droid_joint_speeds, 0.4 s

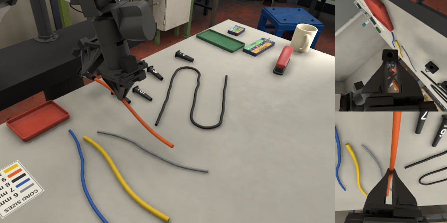R joints 17 43 54 67 92 26, 515 -150 91, 28 4 -96, 15 98 9, 8. L joints 51 22 131 -44 88 58, 349 -121 72, 58 -76 -30, 25 52 -82, 17. Camera 914 -521 497, -43 63 -64, 79 61 6

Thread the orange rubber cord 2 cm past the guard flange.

[0.02, -0.04, 0.08, -0.03, 0.00, 0.02, 1.00, 0.00, 0.00, 0.00, 0.00, 0.00, 0.01, 0.91]
